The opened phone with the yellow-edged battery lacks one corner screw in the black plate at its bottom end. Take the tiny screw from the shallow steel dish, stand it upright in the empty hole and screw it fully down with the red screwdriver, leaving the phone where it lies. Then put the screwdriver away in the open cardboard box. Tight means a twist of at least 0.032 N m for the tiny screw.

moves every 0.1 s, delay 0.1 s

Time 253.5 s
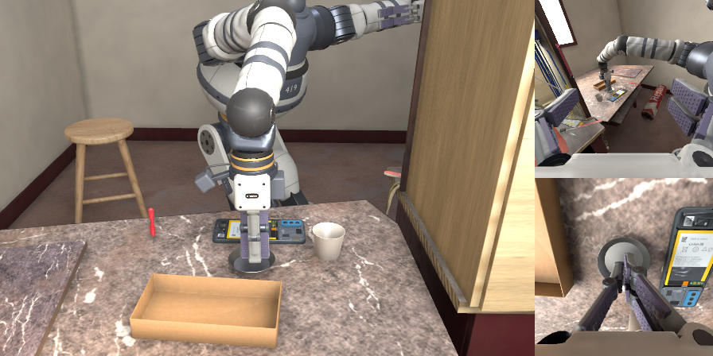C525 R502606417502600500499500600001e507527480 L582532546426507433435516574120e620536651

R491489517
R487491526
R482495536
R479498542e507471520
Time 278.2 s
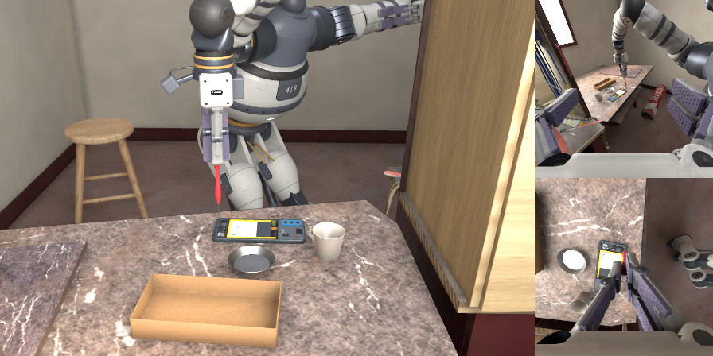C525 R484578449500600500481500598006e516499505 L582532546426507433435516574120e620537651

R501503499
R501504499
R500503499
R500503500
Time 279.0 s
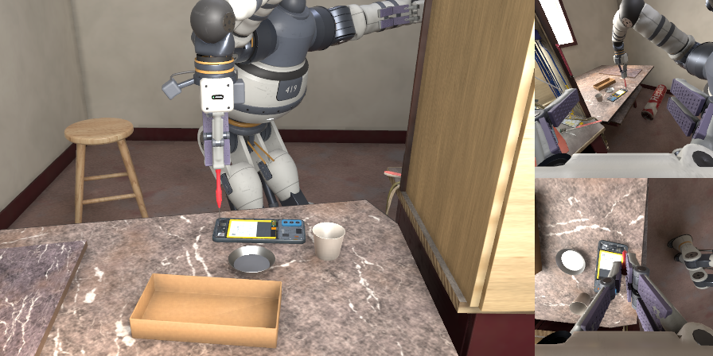C525 R484580449500600500481500598006e516500504 L582532546426507433435516574120e620537651

R500502500
R500503500
R500500500
hold
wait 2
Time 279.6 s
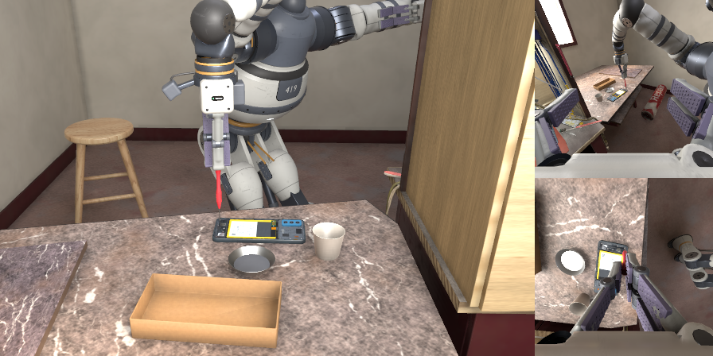C525 R484580449500600500481500598006e516500504 L582532546426507433435516574120e620537651

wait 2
R500501499500507500500
R500502499500516500500
R499502499500528500500
R499502500500537500500e510511498
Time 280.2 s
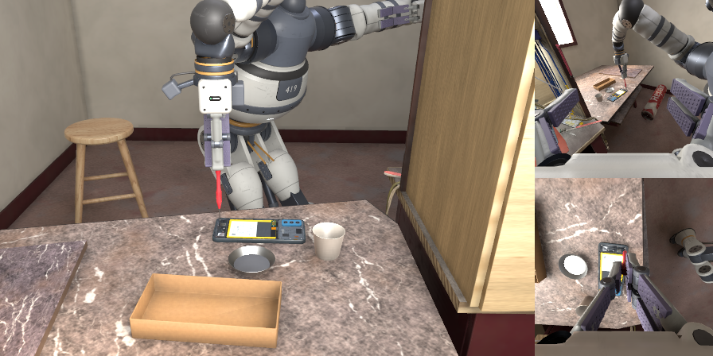C525 R484580449500600500494500600006e516501504 L582532546426507433435516574120e620537651

R499502501500548500500
R499502501500555500500e513517497
R499502501500560500500
R499502501500561500500e512518496
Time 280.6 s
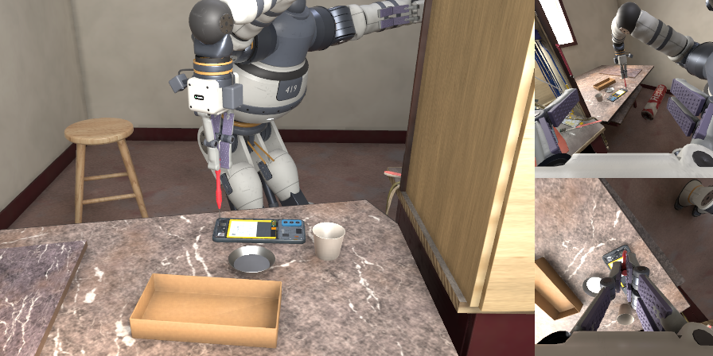C525 R484580449500600500555500583006e520505503 L582532546426507433435516574120e620537651

R499502501500561500500
R499502502500559500500e510517496
R499502501501546500500
R500502500501532500500
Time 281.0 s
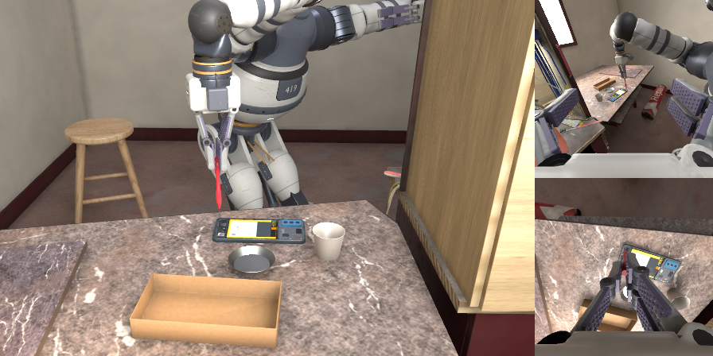C525 R483581450500600500598500520006e524511502 L582532546426507433435516574120e620537651

R500502501500523500500
R500502501500521500500
R500502501500521500500e504508499
R500502499501523500500
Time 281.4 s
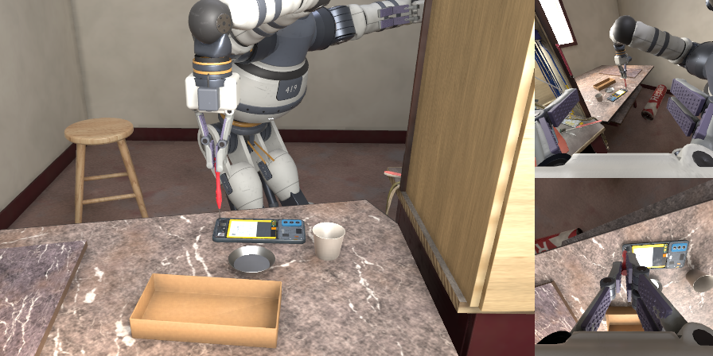C525 R484581450500600500599500488006e526513502 L582532546426507433435516574120e620537651

R500502500501535500500
R501501501500549500500e506513498
R501501501500558500500
R501502501500561500500
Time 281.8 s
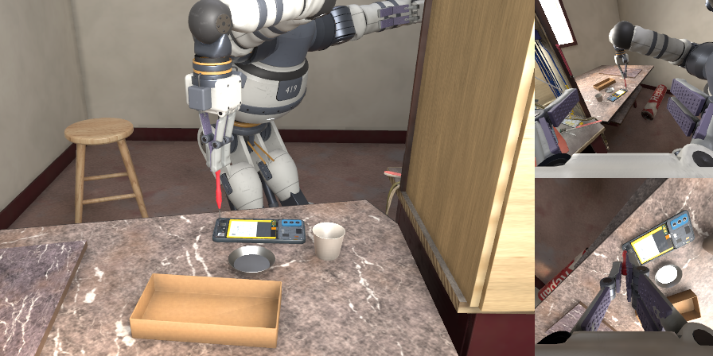C525 R484581450500600500581500441006e527517501 L582532546426507433435516574120e620537651

R501501501500562500500e505513498
R501501501500562500500
R502501500500561500500e504516496
R502501500500561500500
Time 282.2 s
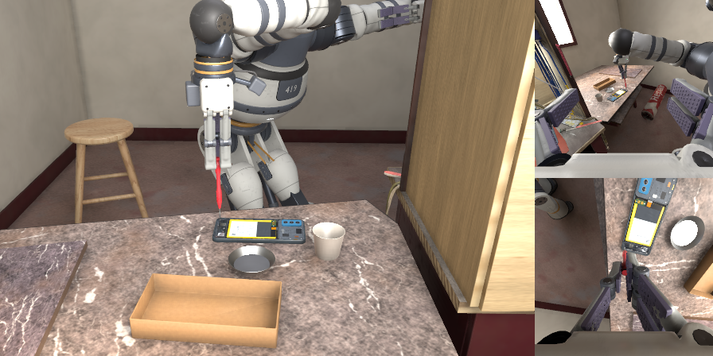C525 R484581450500600500512500401006e529522500 L582532546426507433435516574120e620537651

R502501500500561500500e503514497
R501501499500561500500
R501501499500560500500e501512496
R501501498500560500500
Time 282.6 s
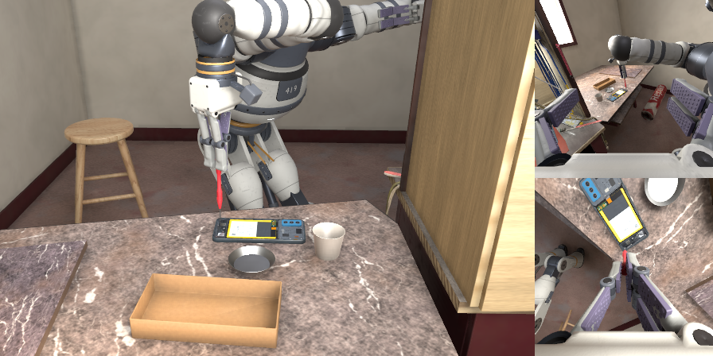C525 R485581450500600500436500423006e531526500 L582532546426507433435516574120e620537651

R501501498500560500500e501510497
R500501499500560500500
R500501498500560500500e500510496
R500501498500557500500
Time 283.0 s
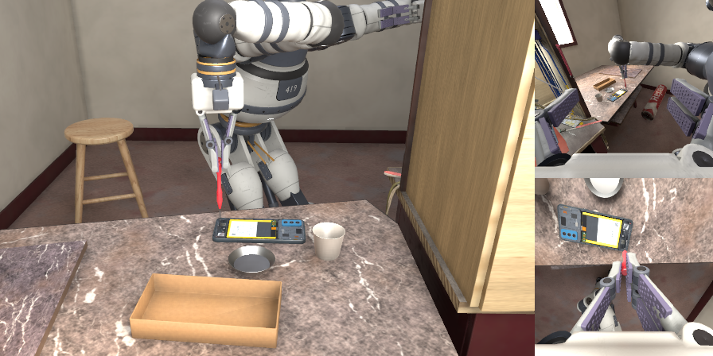C525 R485581450500600500400500492006e531530499 L582532546426507433435516574120e620537651

R500501499500538500500
R500501499500517500500
hold
R500501500
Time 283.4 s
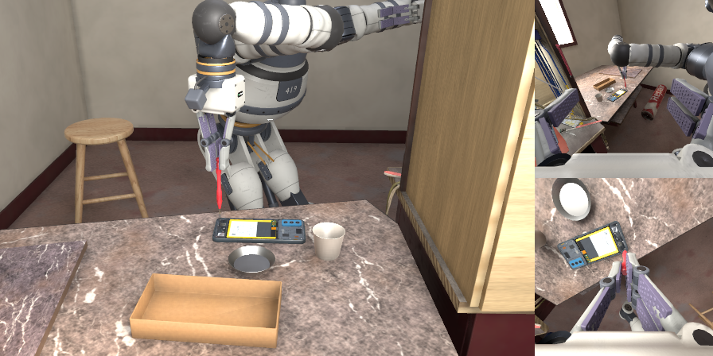C525 R485581449500600500407500536006e531532498 L582532546426507433435516574120e620537651

hold
R500500500
R500497500
R500496500500488500500e500498500
R500497501500467500500e500497501
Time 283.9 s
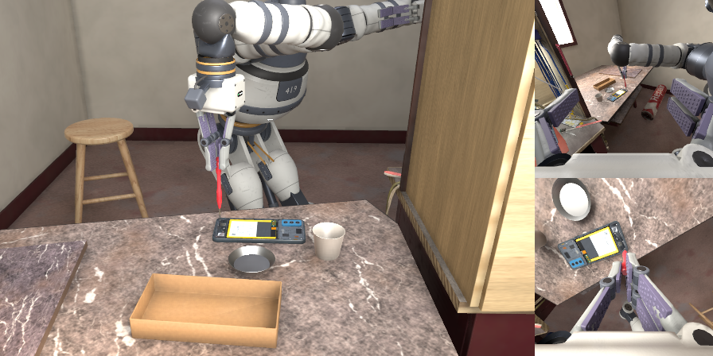C525 R485580449500600500406500535006e531532498 L582532546426507433435516574120e620537651

R500499501500450500500
R501500502500444500500e500492503
R501500502500443500500
R500500502500442500500e499492502
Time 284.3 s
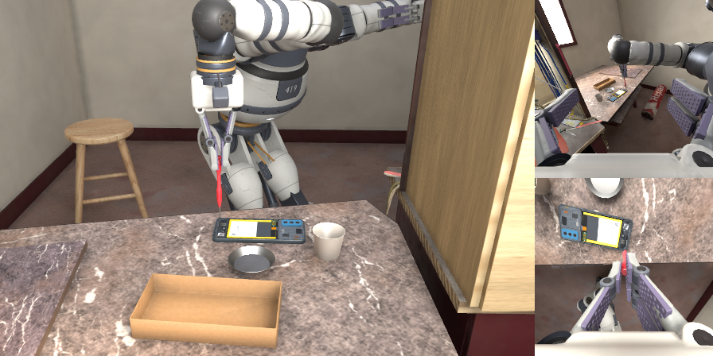C525 R485580450500600500404500473006e531529499 L582532546426507433435516574120e620537651

R499499501500442500500
R498500501500443500500e498490502
R499500501500443500500
R499500501500442500500e498491502
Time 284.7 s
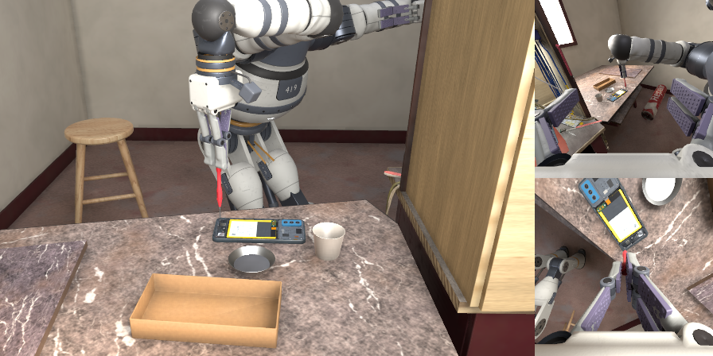C525 R485580450500600500450500413006e530526500 L582532546426507433435516574120e620536651

R499500501500442500500
R498500501500443500500e497490502
R498500500500443500500
R498500500500443500500e496489502
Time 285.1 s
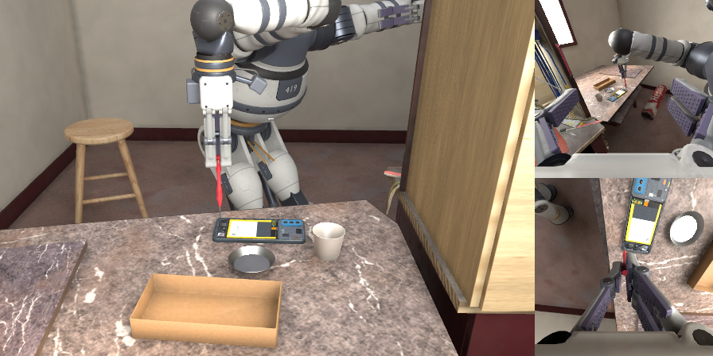C525 R484580451500600500524500403006e529521501 L582532546426507433435516574120e620537651

R499499499500442500500
R499499499500442500500e495488502
R499499499500442500500
R499500499500442500500e494488502
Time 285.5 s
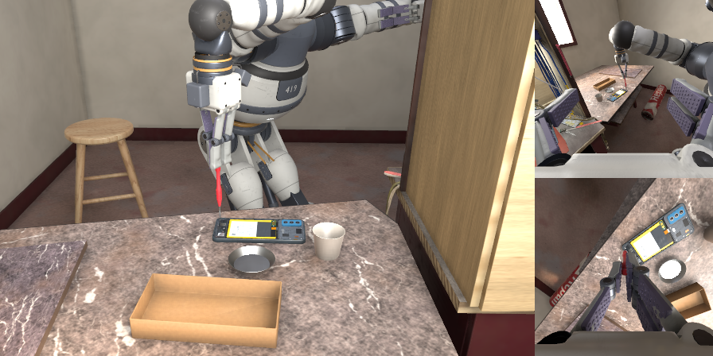C525 R484580450500600500585500448006e527516501 L582532546426507433435516574120e620537651

R499500499500443500500
R500500498500443500500e493487502
R500500499499443500500
R501500498500442500500e492486503
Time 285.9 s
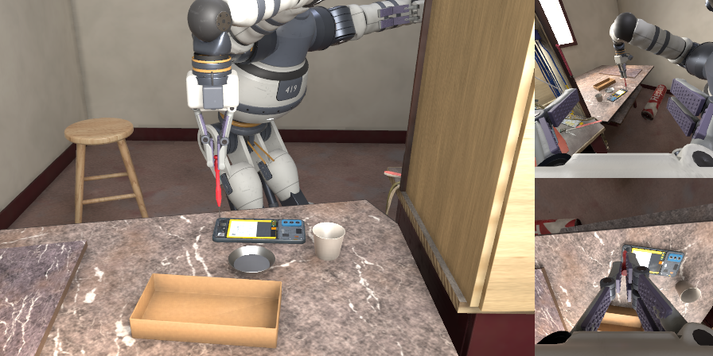C525 R483580450500600500598500521006e524511502 L582531546426507433435516574120e620537651

R501500499500442500500
R501499498500442500500e490486503
R500499499499443500500
R501500500499443500500e489486503
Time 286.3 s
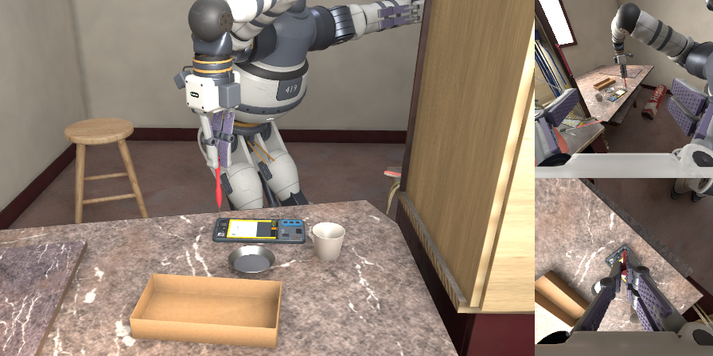C525 R484580449500600500554500584006e520505503 L582532546426507433435516574120e620537651

R502500500500443500500e491489503
R502500500500443500500e494494501
R501500499500450500500
R501501499500463500500e495495501
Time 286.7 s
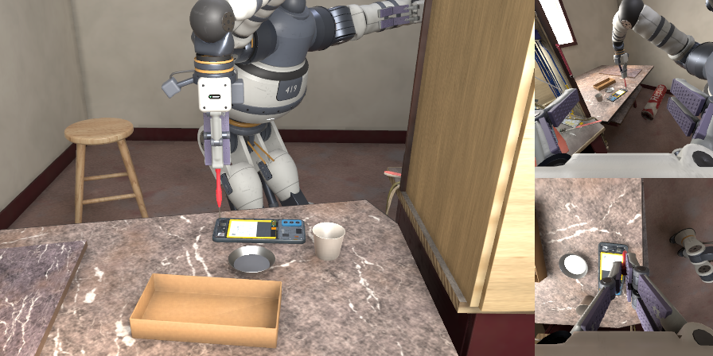C525 R484580449500600500482500598006e517501504 L582532546426507433435516574120e620537651

R501503499500478500500
R500504500500490500500
R500503500500501500500
R500502500500512500500
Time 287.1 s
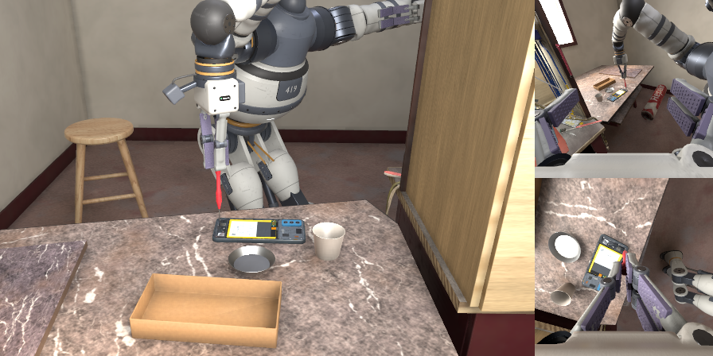C525 R484581449500600500455500589006e515500504 L582532546426507433435516574120e620537651

R500502500500523500500
R499502500500533500500e510510498
R499502501500543500500
R498502501500552500500e514516497
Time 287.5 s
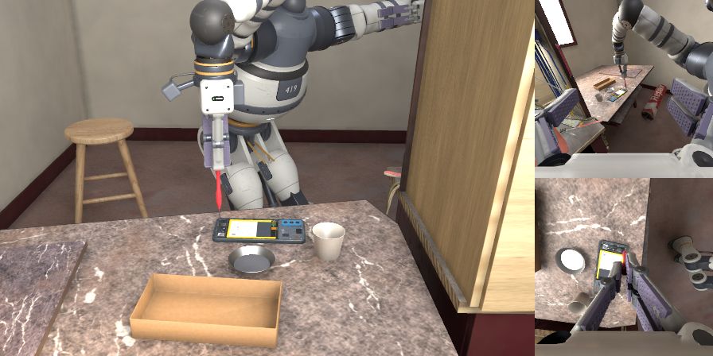C525 R484581449500600500486500599006e517501504 L582532546426507433435516574120e620537651

R498502501500558500500
R498502500501561500500e513519496
R499502501501561500500
R499502501501561500500
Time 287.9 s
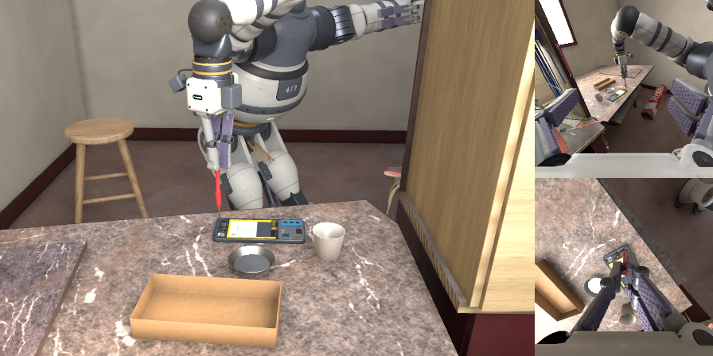C525 R484581449500600500558500582006e521507503 L582532546426507433435516574120e620537651

R500502502500561500500
R500502502500562500500
R500502502500562500500e509515498
R500502501501561500500
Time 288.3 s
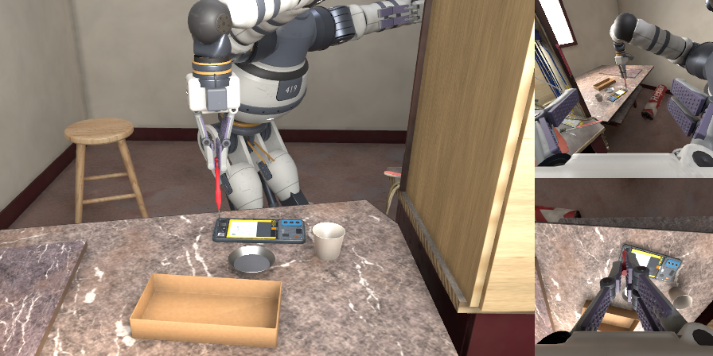C525 R483581450500600499599500515006e524511502 L582532546426507433435516574120e620537651

R501502501501561500500e508517497
R501502501501561500500
R502502502500561500500e507516498
R502502501500561500500
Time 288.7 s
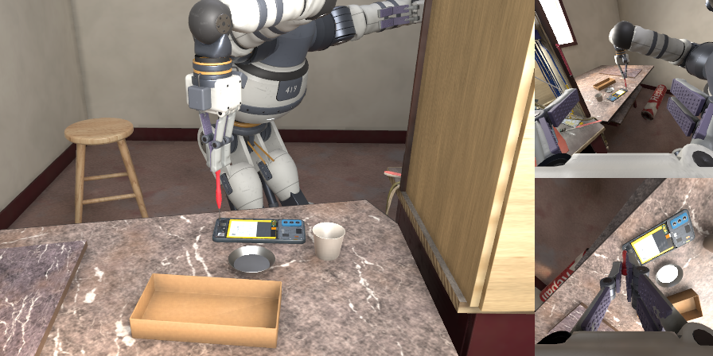C525 R484581450500600500580500440006e527517501 L582532546426507433435516574120e620537651

R502502501500562500500e506515498
R502502499501562500500
R502502499501561500500e504514497
R502502499500561500500
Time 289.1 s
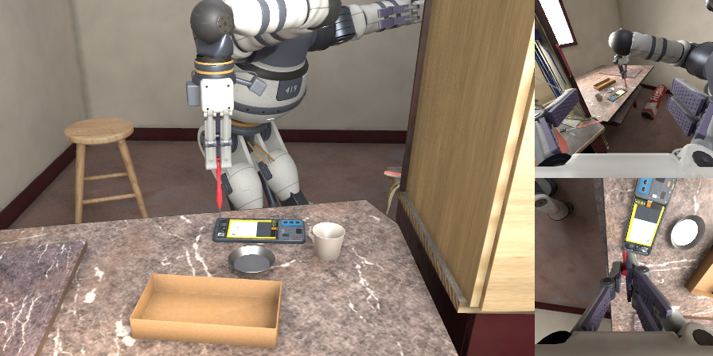C525 R484581450500600500511500401006e529522501 L582532546426507433435516574120e620537651

R501502499500561500500e504516497
R501502498500562500500
R501502498500561500500
R501501498500561500500e502510498
